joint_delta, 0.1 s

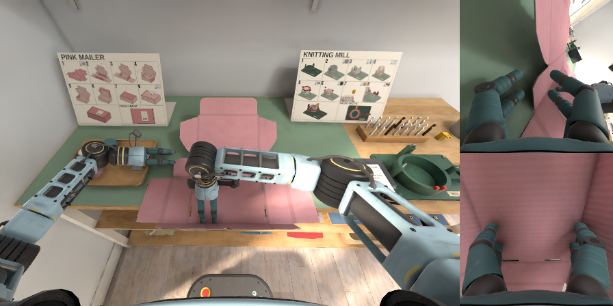R joints 63 6 -85 91 -117 92 85, 376 66 819, 0 0 -100, -100 1 0, 112, tips 18 -67 131, 19 65 131, -19 66 132, -19 -66 131. L joints 23 48 -27 75 -60 66 -126, 527 223 852, 25 -89 -39, -50 -46 73, 40, tips 19 28 131, 19 -28 131, -19 -28 131, -19 28 131. Torso joints 677. Base. Head 0 51. Camera 130 2 1371, 63 0 -78, 0 -100 0

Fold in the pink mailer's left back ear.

R503514504508504501494500t500504500i500497500m500497500r500504500 L500500500500500500500501t500500500i500500500m500500500r500500500 B500500500
